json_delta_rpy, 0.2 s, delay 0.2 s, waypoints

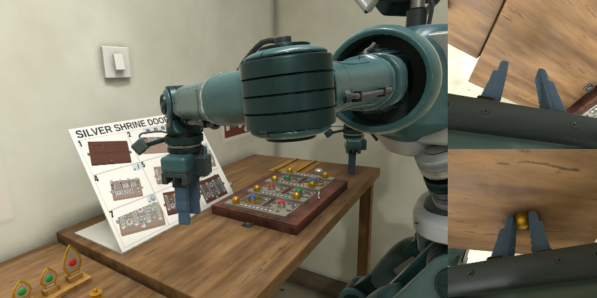R 254 -359 15, 0 0 -100, 35 -94 0, 19. L 330 410 113, 0 0 -100, 34 -94 0, 40. Base. Camera -88 834 359, 60 -77 -21, -80 -60 -5

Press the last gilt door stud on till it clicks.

{"right": {"position": {"x": 0.3, "y": 0.6, "z": 14.7}, "rotation": {"roll": -0.1, "pitch": 0.2, "yaw": -0.3}, "grip": 0.00}, "left": {"position": {"x": -0.5, "y": -0.9, "z": -0.5}, "rotation": {"roll": 0.1, "pitch": 0.5, "yaw": -0.7}}, "base": {"forward": 0.3, "left": -0.4, "turn_left": 0.0}}
